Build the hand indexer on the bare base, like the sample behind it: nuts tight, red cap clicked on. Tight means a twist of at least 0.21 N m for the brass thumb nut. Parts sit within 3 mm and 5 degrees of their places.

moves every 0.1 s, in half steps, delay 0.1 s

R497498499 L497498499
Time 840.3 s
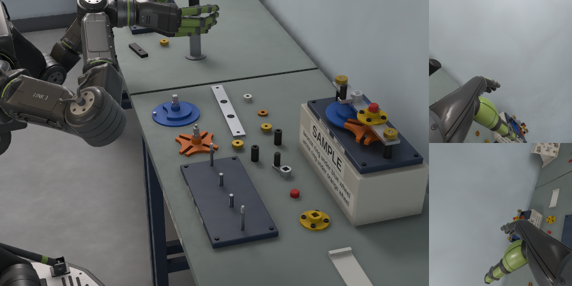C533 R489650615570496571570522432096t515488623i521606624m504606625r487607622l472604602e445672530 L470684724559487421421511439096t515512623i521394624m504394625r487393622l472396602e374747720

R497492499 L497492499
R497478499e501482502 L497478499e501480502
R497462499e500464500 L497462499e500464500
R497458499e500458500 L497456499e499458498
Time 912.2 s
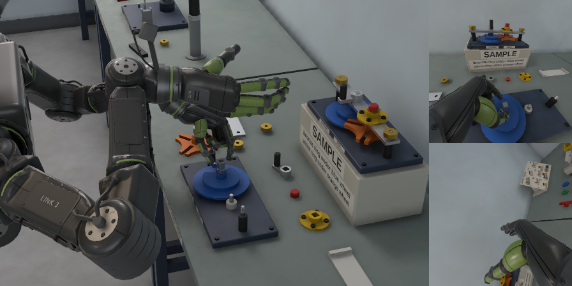C533 R519640515576496565565522427096t515488623i521606624m504606625r487607622l472604602e467663433 L501736594525576439407501463020t515478625i515429626m506456574r490460566l479460559e401728647

L459470586492470496500e435486532
L458482591491468494500
L458492594491466494500
L458498594492466496500
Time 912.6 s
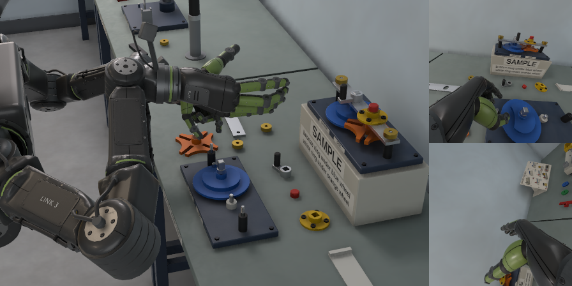C533 R518640515575496565565522427096t515488623i521606624m504606625r487607622l472604602e467663433 L493730613541571443419500442022t515479624i515428626m506456574r490460566l479461560e384725653

L458506591494466495500
L460516590494466492500
L465524580495470493500
L470530562497476495500
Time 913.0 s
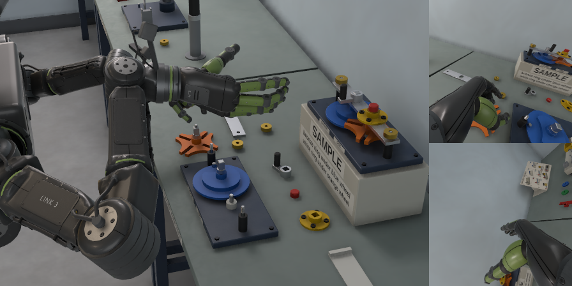C533 R519640515575496565565522427096t515488623i521606624m504606625r487607622l472604602e467663433 L485733634558566452436500423022t515479624i515428626m506456574r490460566l479461560e368724653

L480526538498482497500
L491514516
L499502503
L500498500500500500500
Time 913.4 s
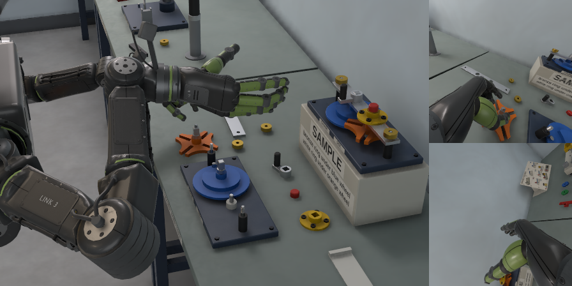C533 R518640515576496565565522427096t515488623i521606624m504606625r487607622l472604602e467663433 L482737642564564457444500417022t515479624i515428626m506456574r490460566l479461560e364726650

L499498498
L502506496
L509520496
L514532495
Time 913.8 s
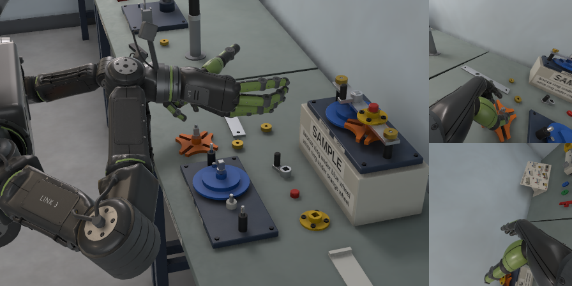C533 R518640515576496565565522427096t515488623i521606624m504606625r487607622l472604602e468663434 L483738641564564457444500417022t515479624i515428626m506456574r490460566l479461560e364728649

L514536495499500498500
L512538497e505514487
L508538497
L502536499
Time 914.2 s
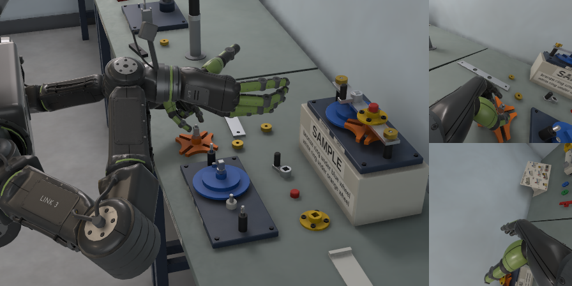C533 R519640515576496565565522427096t515488623i521606624m504606625r487607622l472604602e468663434 L486746641564563457444500417022t515479624i515428626m506456574r490460566l479461560e366731646

L497534499
L499524498
L499510498
hold
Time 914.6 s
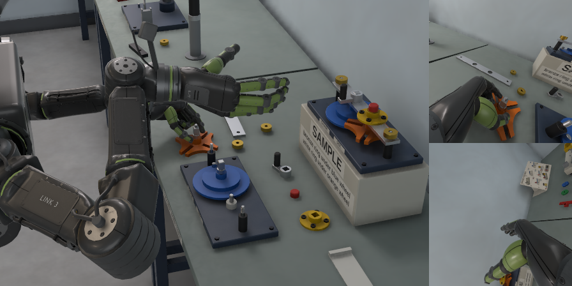C533 R519640515576496565565522427096t515488623i521606624m504606625r487607622l472604602e467663434 L486753640564563457444500417022t515479624i515428626m506456574r490460566l479461560e365733643

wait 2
Lt500495500i500506500
hold
Lt500495500i500506500
Lt500496500i500506500
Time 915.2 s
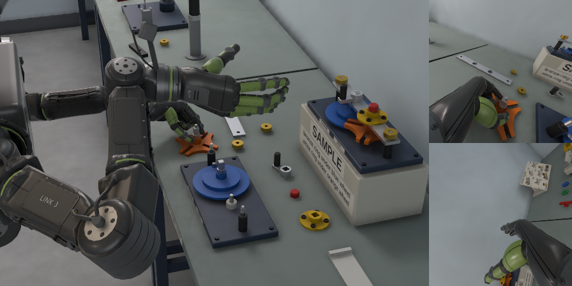C533 R519640515576496565565522427096t515488623i521606624m504606625r487607622l472604602e467663433 L486753640564563457444500417017t515476624i515432626m506456574r490460566l479461560e365733643

Lt500496500i500506500
Li500506500
Lt500496500i500502499
Lt501500500i500504499
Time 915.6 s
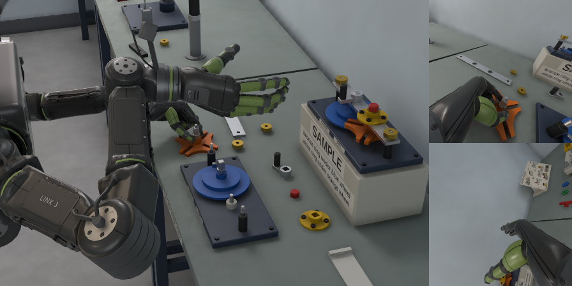C533 R519640515576496565565522427096t515488623i521606624m504606625r487607622l472604602e467663433 L486753640564563457444500417009t515471624i515438626m506456574r490460566l479461560e365733643

Lt500494499i501509498m500500499r500500499l500499499
Lt501489497i502514496m500500497r500500497l501500497
Lt501486496i503515495
Lt500489497i502511496m500500497r500500497l501499497
Lt500491498i501509498m500500497r500500497l501499497
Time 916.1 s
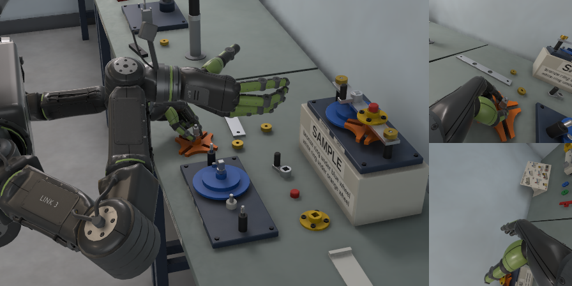C533 R519640515576496565565522427096t515488623i521606624m504606625r487607622l472604602e467663433 L486753640564563457444500417007t516470624i516441625m506456572r490460563l479461557e365733643

Lm500500497
Lm500500497r500500497l500500498
Lt500489497i502511496m500500497r500499497l500500498
Lt500487496i502513495m500500497l500500498
L499482496t501483495i503516494m500500497r500499498l500499498
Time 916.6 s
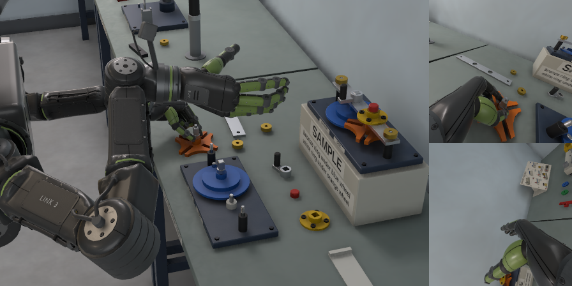C533 R519640515576496565565522427096t515488623i521606624m504606625r487607622l472604602e467663433 L486753640565563457444500417007t515470624i516441626m507456567r490460559l479460554e365733643

L502448489t501482494i503517493m500500497r500499498l500499498
L507420476500498500500t502484495i503515494m500500497
L512410453t503482494i503517493m500499498r500499499l500499499e542502508
L516414435500498500500t503480494i503519493r500499499e559510498
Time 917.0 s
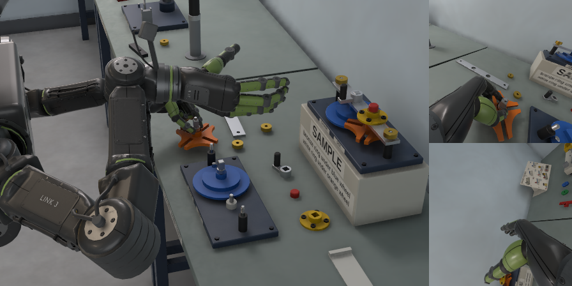C533 R519640515576496565565522427096t515488623i521606624m504606625r487607622l472604602e468663434 L487742637564564457445499416006t514469624i516441625m507456564r490459557l478459551e371733645

L521424425e573518486
L525438415500498500500t504481494r500499499e584524474
L527450409i503520492e591524462
L528462403500498500500e591524452
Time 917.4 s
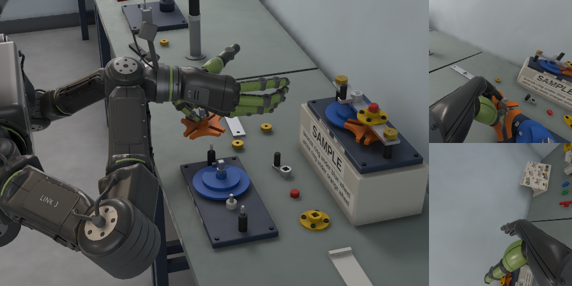C533 R519640515576496565564522427096t515488623i521606624m504606625r487607622l472604602e468663434 L493727619565564459447500415006t514469624i516440626m507455563r490458556l478458551e389738639

L529472400499498498500e589520442
L528482399e580518433
L528492399500498500500e572514429
L529504400e561510427
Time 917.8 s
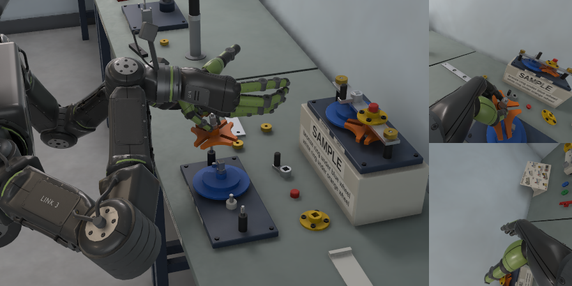C533 R519640515576496565564522427096t515488623i521606624m504606625r487607622l472604602e468663434 L499722597566563459448500415006t515469624i518441626m507455563r490457556l478458551e407742625

L529514400500498500500e547506431
L527528404e542496459
L525544415499498498500t504481493e536488485
L517558443e513496491
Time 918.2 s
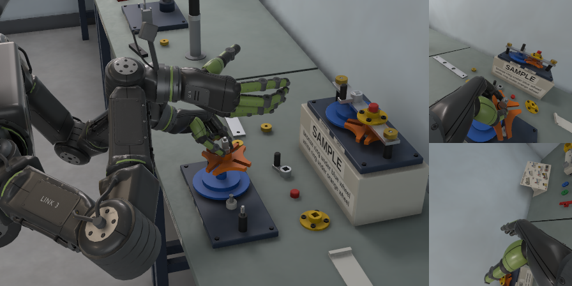C533 R519641514576496565564522427096t515488623i521606624m504606625r487607622l472604602e467663434 L506727575567563461449500414006t515469624i518441626m507455563r490457556l478458551e417741615

L505562475e485508496
L497550495e477510501
L495522503
L497502502t505481494
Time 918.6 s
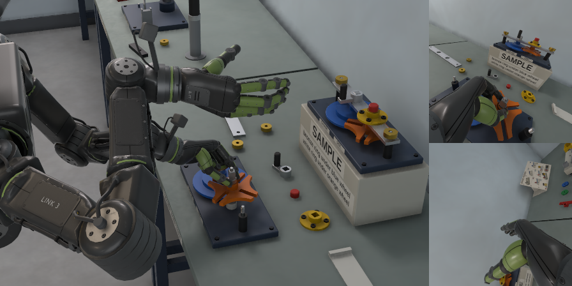C533 R519640515576496565565522427096t515488623i521606624m504606625r487607622l472604602e468663434 L508739569567563461450500414006t515469624i518440626m507455563r490457556l478458551e413743615

hold
hold
hold
hold
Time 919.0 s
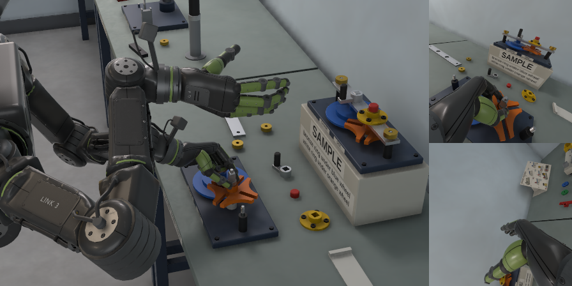C533 R519640515576496565565522427096t515488623i521606624m504606625r487607622l472604602e467663434 L508739569567563461450500414006t517469624i518441626m507455563r490457556l478458551e413743615

L497496502
hold
hold
L497498502501498502500
L497500502503494505500
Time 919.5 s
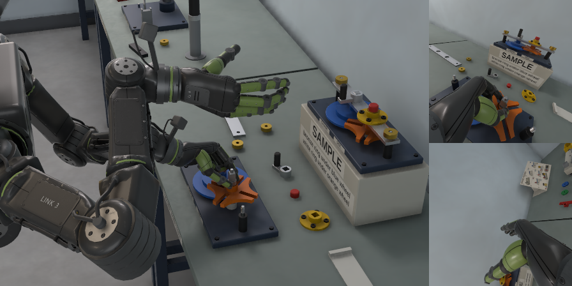C533 R519640515576496565565522427096t515488623i521606624m504606625r487607622l472604602e468663434 L508739570567563461450500413006t517469624i518441626m507455563r490457556l478458551e413743615

L497504499505492507500
L497506499503494505500
L497506502
L497508502
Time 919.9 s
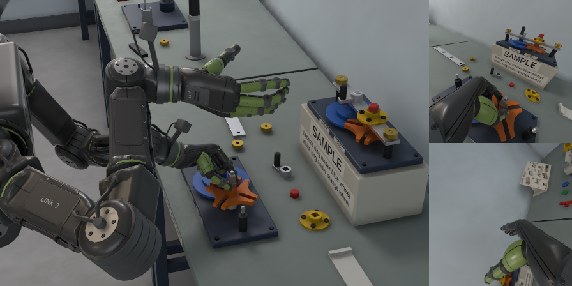C533 R519640514576496565565522427096t515488623i521606624m504606625r487607622l472604602e468663434 L508740570566567466454500411006t517469624i518441626m507455563r490457556l478458551e415743612

L497510502
L497508502
L498506501
L498508501
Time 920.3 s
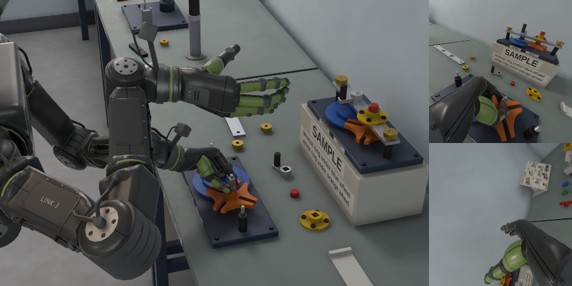C533 R519640515576496565565522427096t515488623i521606624m504606625r487607622l472604602e468663434 L508743570566567466454500411006t517469624i518441626m507455563r490457556l478458551e414744612

L497508502
L497508502
L497506502
hold
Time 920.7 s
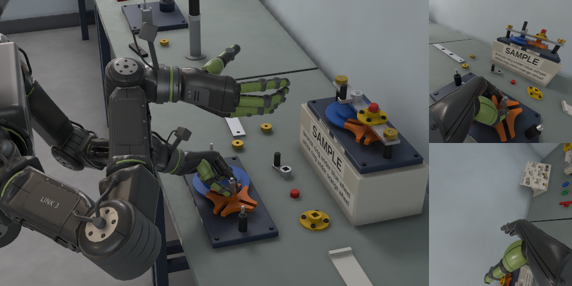C533 R519640515576496565565522427096t515488623i521606624m504606625r487607622l472604602e467663434 L507745570566567465454500411006t517469624i518441626m507455563r490457556l478458551e413744613

L498500501
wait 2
Lt502485496i501515495
L498498501t501495499i500505499
L498496501t500501500i500499500
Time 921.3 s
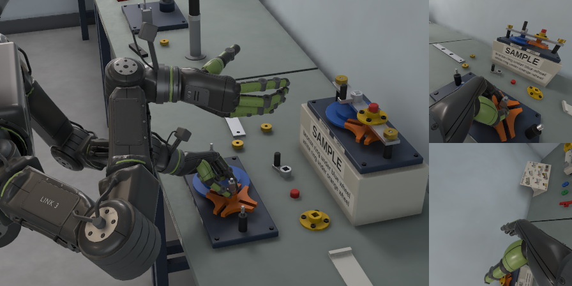C533 R519640515576496565565522427096t515488623i521606624m504606625r487607622l472604602e468663434 L507745570566567466454500411007t517470624i518440626m507455563r490457556l478458551e413744612

Lt500503500i500497500
Lt500505500i500495500
Lt499506499i499491499m500501505r500500503l501502502
L497496502t498504500i498493499m500501506r500501504l501503503
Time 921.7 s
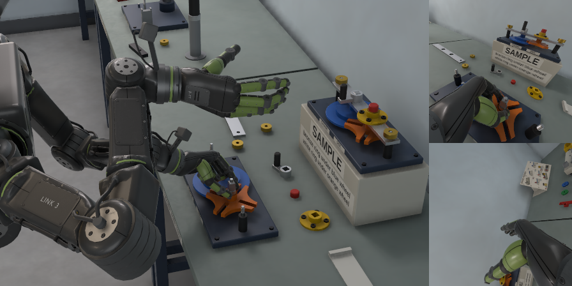C533 R519640515576496565565522427096t515488623i521606624m504606625r487607622l472604602e468663434 L508745570566567466454500411014t517475624i517435626m507455564r490457556l478459551e413744612

Lt498500500i498497499m500500506r500502507l500502505
L498492501t499505500i499493500m500500506r500501504
L498468501t499507500i499492500m500501505r500500504l500500502e517492500
L499442506503500501500r500500502l501500502e531484503
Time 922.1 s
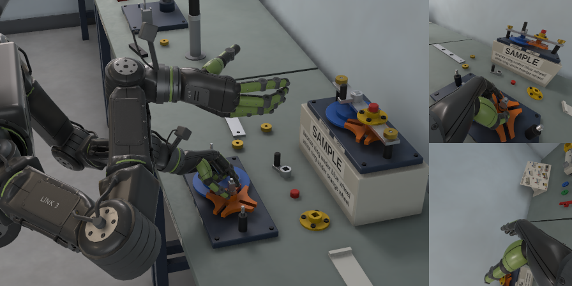C533 R519640515576496565565522427096t515488623i521606624m504606625r487607622l472604602e468663434 L507744570566567466454500411021t515478624i516428625m507456571r490459562l478461556e413744612

L499434523505506507500r500500502e533476516
L499438544506512513500m500500501r500500502e531472535
L500452568508516516500r500500502l500500502e520468554
L501466584510520518500r500501501e509464566
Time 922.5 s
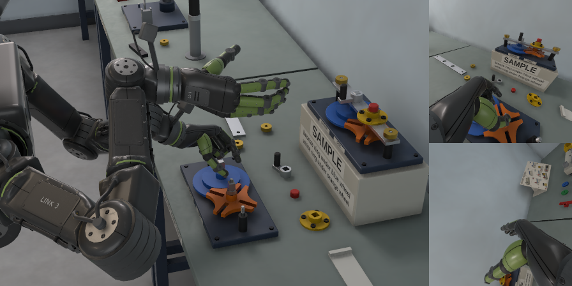C533 R519641514576496565565522427096t515488623i521606624m504606625r487607622l472604602e468663434 L508730579558574465447501415028t515483624i515423625m507457574r490459565l479461558e420737620

L500474592512520518500r500501501e501462572
L499480595515520519500e495460571
L499486595515522519500e490458570
L501492594514522517500
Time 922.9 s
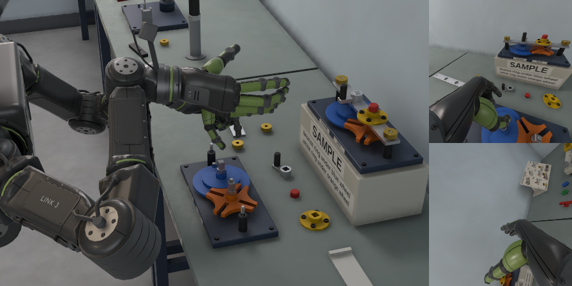C533 R519640515576496565565522427096t515488623i521606624m504606625r487607622l472604602e467663433 L508727600541585466434501425028t515483624i515423625m507457574r490460566l479461559e419728636

L501498594516520516500
L500502592517520515500
L499510583517520515500
L500512570513516513500
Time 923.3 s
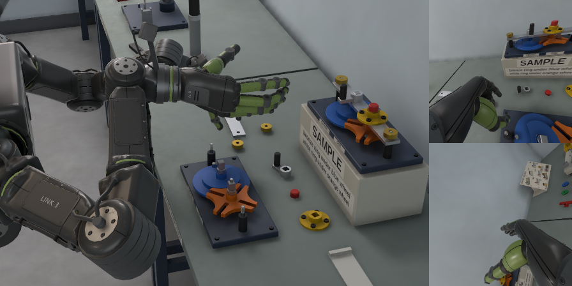C533 R519640515576496565565522427096t515488623i521606624m504606625r487607622l472604602e467663433 L508728620525593472423501436028t515483624i515423625m507457574r490460566l479461559e415721647

L498508540507508507500
L496502512503502501500
hold
L499498498
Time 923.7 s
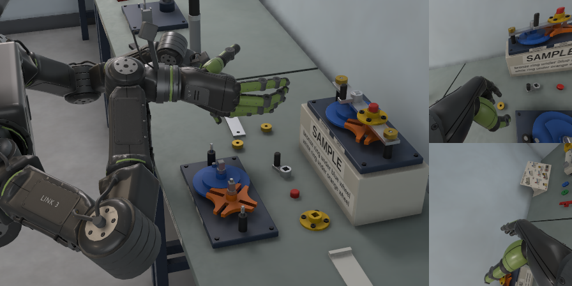C533 R519640515576496565565522427096t515488623i521606624m504606625r487607622l472604602e467663433 L507730625521594474421501439028t515483624i515423625m507457574r490460566l479461559e414719649

hold
Lt500503501i500496501
Lt500512502i499486502
Lt500521500i500477500
Lt501524498i501478498
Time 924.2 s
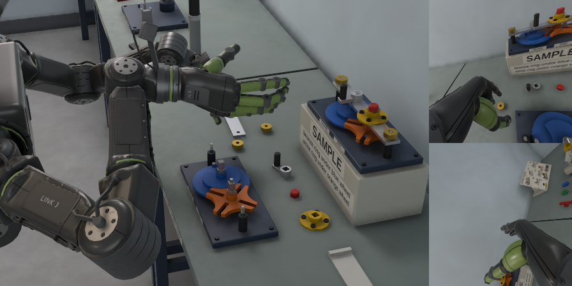C533 R519640515576496565565522427096t515488623i521606624m504606625r487607622l472604602e467663433 L508730625521594474421501439035t515487625i515418626m507457574r490460566l479461559e414719649

Lt501518497i501485497
hold
Lt500503499
hold
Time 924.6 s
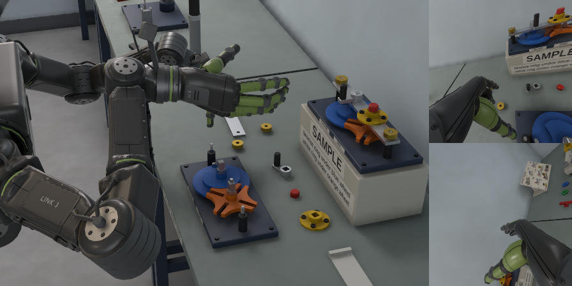C533 R519640515576496565565522427096t515488623i521606624m504606625r487607622l472604602e467663433 L508730625521594474421501439071t515512623i515394624m507457574r490460566l479461559e414719649

hold
hold
L499508530506508505500t500486502i500515502
L500518563514514510500t500483500i500518499
L500522585517518510500t500485497i500515496
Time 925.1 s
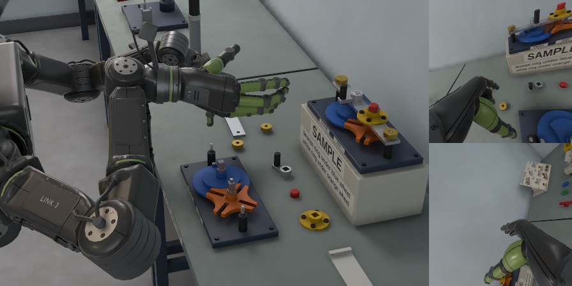C533 R519640515576496565565522427096t515488623i521606624m504606625r487607622l472604602e467663433 L508732632516596478418501443054t515501625i515407625m507457574r490460566l479461559e412717651

L499524590518520512500t500490492i500513485
L498528593521522513500t500489484i500511484
L499530595521522510500t500490486i500505492
L498532593521522510500t500495491i501502495
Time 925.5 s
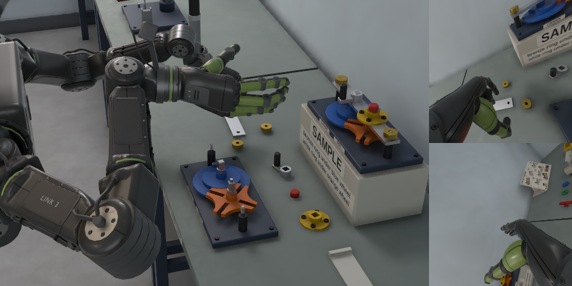C533 R519640515576496565565522427096t515488623i521606624m504606625r487607622l472604602e467663433 L508738650505599489410500456033t516488613i516422610m507457574r490460566l479461559e410713655

L499538590523522509500t499500500i500500499
L499542588524520507500t500497501i501505497m500500499r500500499l500500499
L498548579523520506500t500498499i500501500m499500500r499500500l501500500
L498548562519518504500t501493497i501504499m500500498r500500498l500500499
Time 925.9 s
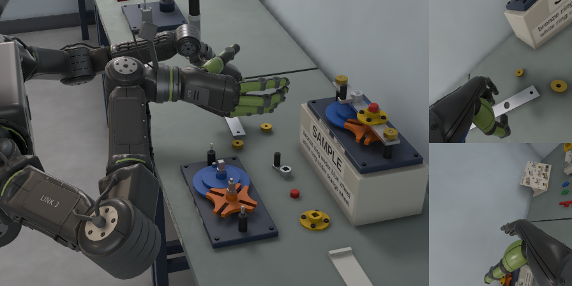C533 R519640515576496565565522427096t515488623i521606624m504606625r487607622l472604602e467663433 L508749673498600508404500473027t516483609i516425607m506457574r490460566l479461559e410710657

L498544543517514503500t501500498i500498500m500500501r500500501l500500501
L499526520t500501499
L498508504t500503500r500500501
Le501494504
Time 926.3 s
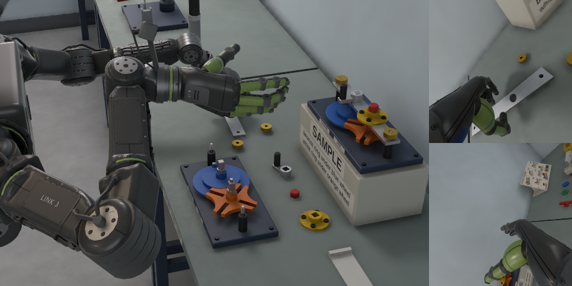C533 R519640515576496565565522427096t515488623i521606624m504606625r487607622l472604602e467663433 L508755680497599515402500479027t516482607i516423607m506457574r490460566l478461560e410711656

hold
hold
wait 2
L499496496
hold
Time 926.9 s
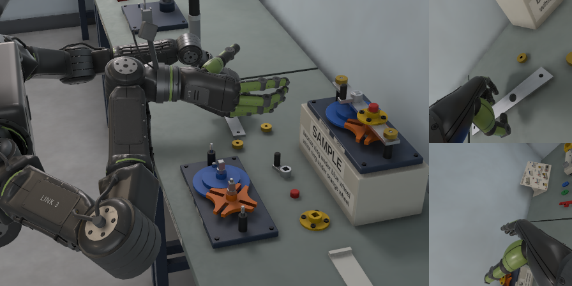C533 R519640515576496565565522427096t515488623i521606624m504606625r487607622l472604602e467663433 L507756680497599516402500479028t516483607i516423607m506457575r490460566l478461560e410710657

hold
L499498498
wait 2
L500508510
L500520522
